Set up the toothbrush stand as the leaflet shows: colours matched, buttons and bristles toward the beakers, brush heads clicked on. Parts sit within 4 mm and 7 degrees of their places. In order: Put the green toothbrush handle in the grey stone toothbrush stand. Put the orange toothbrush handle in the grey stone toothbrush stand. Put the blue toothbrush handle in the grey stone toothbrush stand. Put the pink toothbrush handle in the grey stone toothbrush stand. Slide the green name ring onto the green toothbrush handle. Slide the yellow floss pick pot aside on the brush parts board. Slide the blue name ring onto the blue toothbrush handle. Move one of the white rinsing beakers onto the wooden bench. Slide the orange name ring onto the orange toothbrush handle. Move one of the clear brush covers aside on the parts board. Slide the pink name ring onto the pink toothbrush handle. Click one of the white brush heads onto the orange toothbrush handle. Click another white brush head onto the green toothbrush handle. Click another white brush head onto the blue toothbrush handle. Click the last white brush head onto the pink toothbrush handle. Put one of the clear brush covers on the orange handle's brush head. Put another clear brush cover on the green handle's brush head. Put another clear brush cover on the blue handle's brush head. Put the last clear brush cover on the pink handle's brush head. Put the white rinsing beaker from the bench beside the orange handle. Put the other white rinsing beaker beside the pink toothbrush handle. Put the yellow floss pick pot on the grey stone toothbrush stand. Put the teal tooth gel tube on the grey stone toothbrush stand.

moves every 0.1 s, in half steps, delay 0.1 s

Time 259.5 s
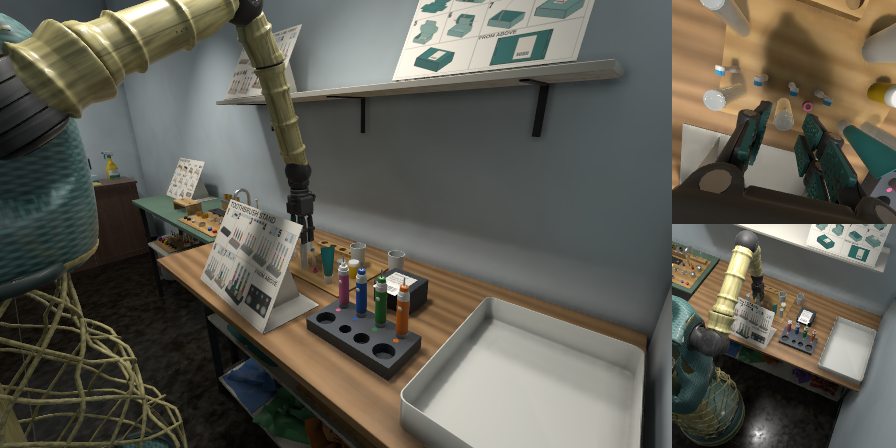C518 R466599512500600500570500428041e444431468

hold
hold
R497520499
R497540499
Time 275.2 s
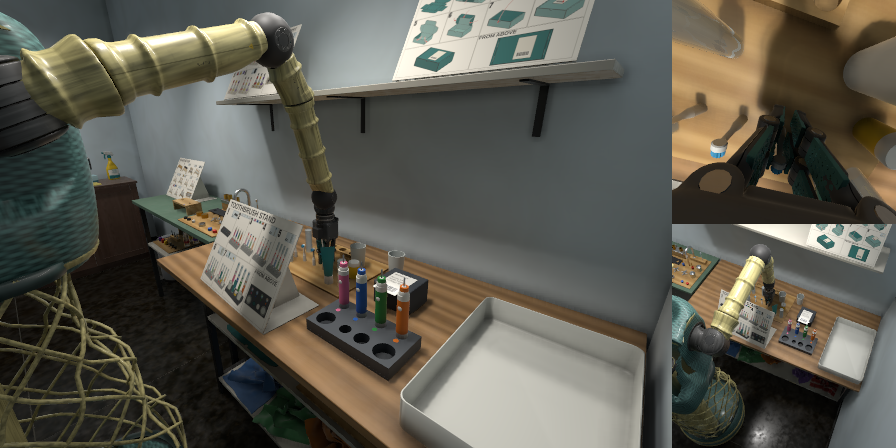C518 R487616511500600501571501430011e460450465

R526452470
R543452453
R557448439
R559446430
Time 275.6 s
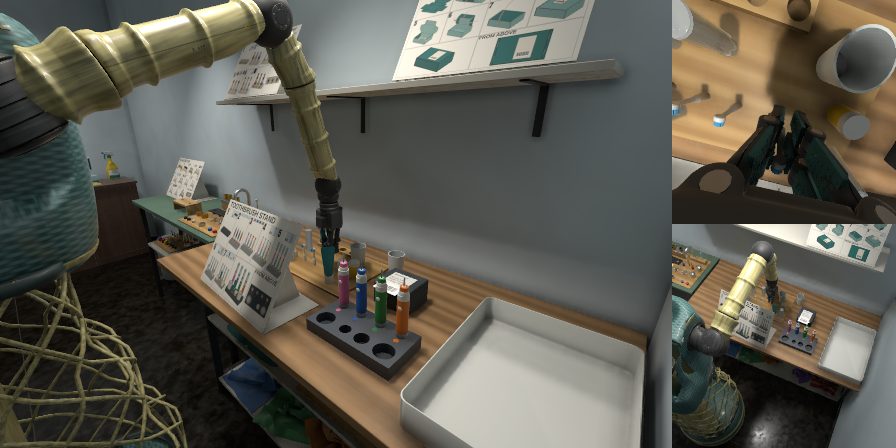C518 R496605502500600501571501430011e464441454

R556446430
R553448429
R551452423
R547458417
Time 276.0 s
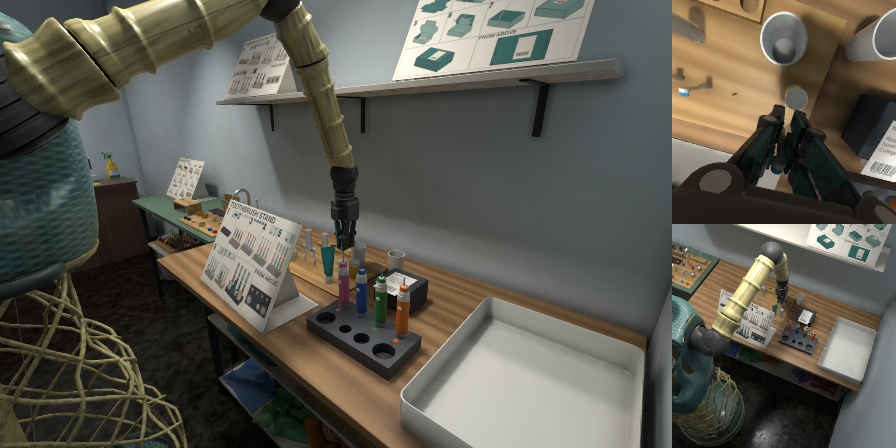C518 R508594486500600501571501430011e470432438

R542466410498498501500
R538470408
R534472406e520474420
R532474405e517476420
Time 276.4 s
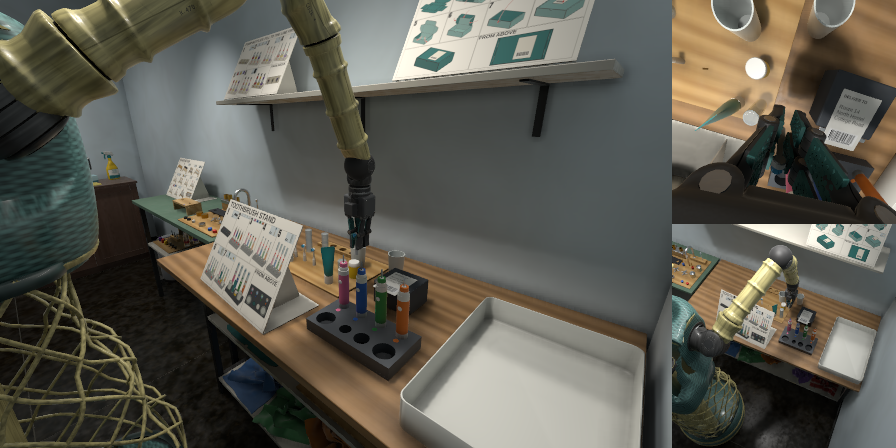C518 R518587466500600501572501431011e476425420

R532474405499498498500e513478420
R534472406e509478421
R536470407e507480422
R534472406e506482421
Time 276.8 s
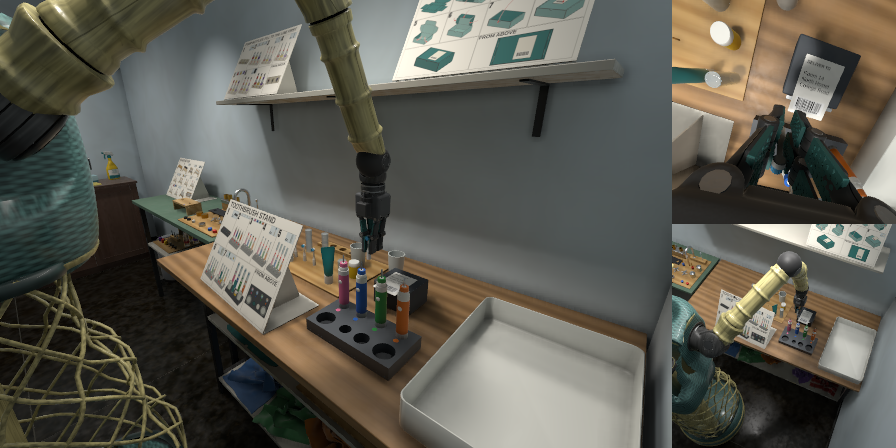C518 R525581445500600501573501431011e478420402

R534472406498498501500e505484419
R534472406
R534472408
R531478415
